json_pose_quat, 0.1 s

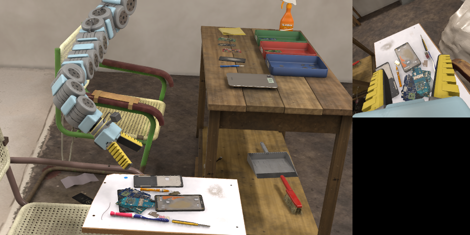R 825 125 169, 15 79 -60, 98 -18 0, 92. Base. Camera 2273 261 962, -91 -1 -41, -3 100 4
{"arm": {"position": [0.825, 0.125, 0.169], "rotation": [0.286, -0.689, -0.571, -0.344], "gripper": 0.092}, "base": [0.000, 0.000, 0.000]}

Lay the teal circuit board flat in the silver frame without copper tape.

{"arm": {"position": [0.825, 0.125, 0.148], "rotation": [0.285, -0.689, -0.571, -0.344]}}
